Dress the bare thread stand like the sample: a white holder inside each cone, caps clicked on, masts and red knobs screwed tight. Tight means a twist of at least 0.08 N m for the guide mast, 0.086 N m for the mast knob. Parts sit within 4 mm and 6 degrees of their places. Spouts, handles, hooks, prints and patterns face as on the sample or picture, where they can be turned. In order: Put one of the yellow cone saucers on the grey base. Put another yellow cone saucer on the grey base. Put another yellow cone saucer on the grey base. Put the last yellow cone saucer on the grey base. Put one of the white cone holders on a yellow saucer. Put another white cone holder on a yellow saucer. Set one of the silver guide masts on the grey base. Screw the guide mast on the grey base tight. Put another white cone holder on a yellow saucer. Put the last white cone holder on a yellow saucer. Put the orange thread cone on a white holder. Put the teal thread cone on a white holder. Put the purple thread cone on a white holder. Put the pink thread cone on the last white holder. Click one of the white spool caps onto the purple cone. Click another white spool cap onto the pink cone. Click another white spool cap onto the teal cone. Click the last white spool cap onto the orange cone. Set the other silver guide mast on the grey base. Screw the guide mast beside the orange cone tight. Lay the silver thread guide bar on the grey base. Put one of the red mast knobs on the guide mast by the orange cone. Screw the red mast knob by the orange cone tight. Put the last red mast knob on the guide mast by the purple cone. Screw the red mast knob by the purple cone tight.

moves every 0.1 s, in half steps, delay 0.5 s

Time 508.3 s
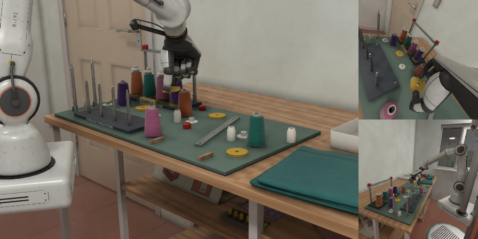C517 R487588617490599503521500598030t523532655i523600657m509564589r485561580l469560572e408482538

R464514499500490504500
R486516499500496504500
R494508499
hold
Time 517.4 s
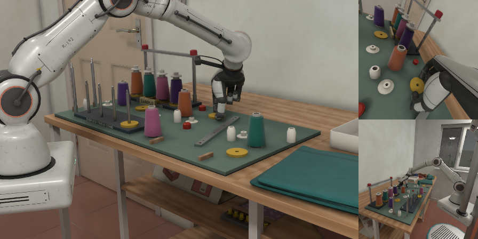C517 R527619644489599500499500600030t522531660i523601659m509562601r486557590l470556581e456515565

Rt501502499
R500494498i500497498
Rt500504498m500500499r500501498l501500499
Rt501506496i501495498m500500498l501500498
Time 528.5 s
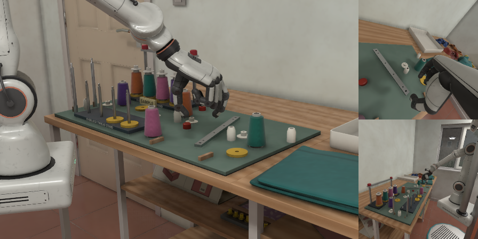C517 R511596568500599513600501491039t521524668i522608670m509562605r486557594l469555585e391481530

R533532467498524500500
R516532481496514500500
R507524493
R502510498498502498500
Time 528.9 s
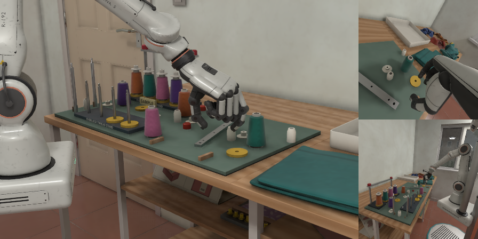C517 R523602557504599512593501464039t521524668i522608670m509562605r486557594l469555585e403481534

hold
hold
hold
hold
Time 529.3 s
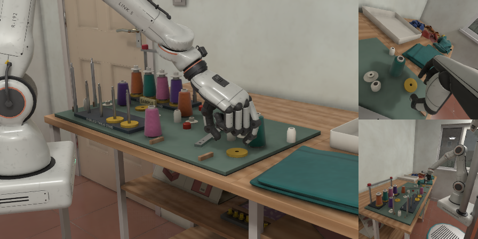C517 R529608551505599511586501450039t521524668i522608670m509562605r486557594l469555585e414483536

hold
R498500500
hold
hold
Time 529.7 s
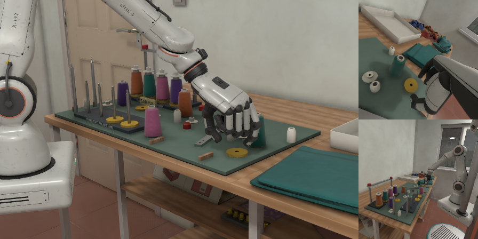C517 R529609551506599510586500449039t521524668i522608670m509562605r486557594l469555585e415483537

hold
R504508502
R511520507
R515526510
R513526509
R508522505
R502518500
hold
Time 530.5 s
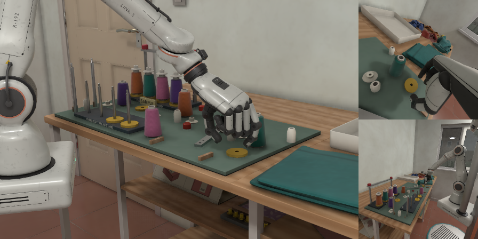C517 R530610551506599510586500449039t521524668i522608670m509562605r486557594l469555585e416483537

R498506498
hold
hold
R498512498t501504491i501495490
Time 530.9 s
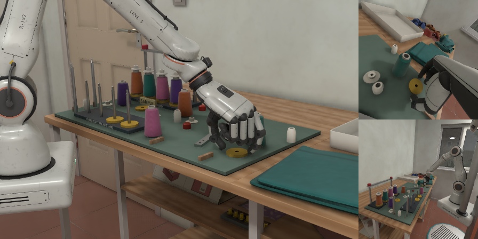C517 R533616554505599510586500450039t521524668i522608670m509562605r486557594l469555585e422485539

R498520498t503511487i502490487
R500520498t503512489i502490490
R500508498t500503499i499502501
Rt498499504i500498503m500500499r500500498l501500499
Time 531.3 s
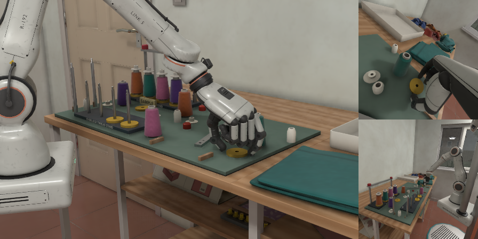C517 R533616554505599511586501450039t521525668i522608670m509562605r486557594l469555585e423485539

R498502498i500497502m500500496r500500496l501501497
R498500498m500500495r500500496l501500496
Rt498501501m500500495r500500496l500501497
R498502498r500501497l500501497
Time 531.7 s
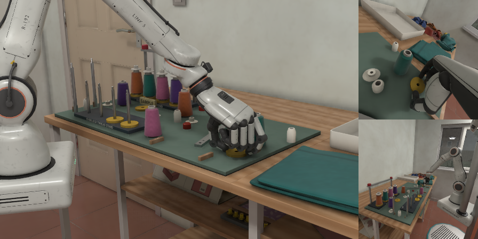C517 R533619554505599511586501449028t524533657i523602658m509562605r486557594l469555585e424486539

R498500498
Ri501497499m500500499r500501498
R496498498m500500499
Rm500500499
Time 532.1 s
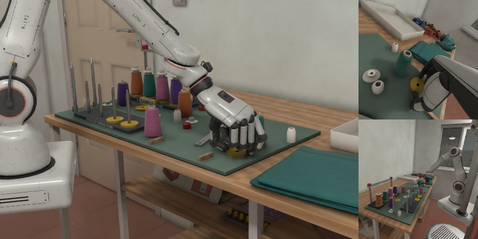C517 R533619554506599511586500449030t523531660i522602661m509562601r486557591l470556582e424486539

R498498498t499502499i500497498
R498498498i500498498
R498496498
Rt500502498
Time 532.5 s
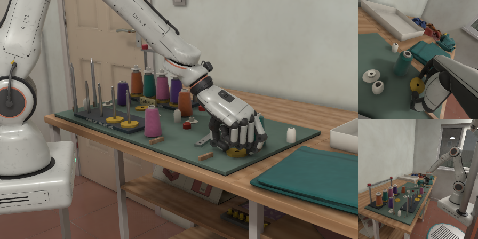C517 R533618554506599510586500449029t523531661i523602661m509562599r486558588l470557579e424486539

Rt501502498i500499499
hold
R498498500t501502499i501498498m500500499r500501499l500500499
R498496500t501503499i501497498m500500498r500501498
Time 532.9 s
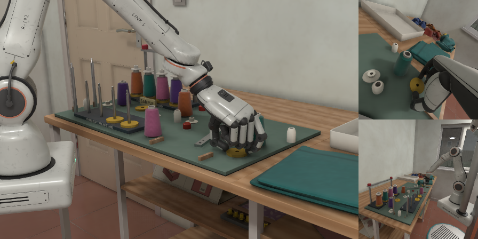C517 R533618553506599510586500449028t522532660i523600659m509562598r486558587l470557579e423486539

R498486500t501504498i501496498m500501497r499501497l500501498
R498472500t500505498i500495498m500501497r499501497l501501498
R491454505500496500500t500506498m500501497r500501497l501501498
R481444514500492500500i501494498m500500497r500501497l501501498
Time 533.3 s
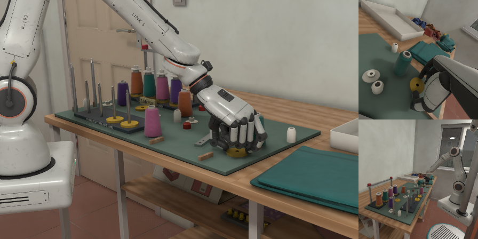C517 R533618553506599510586500449027t522532659i523600659m509562598r486558587l470557579e423486539

R461446532500480500500t501507497i501493497m500500497r500501497l500501498
R443454549500468500500t501508497l500501498
R434456556500464500500m500501498r500501498
R434456558502462502500
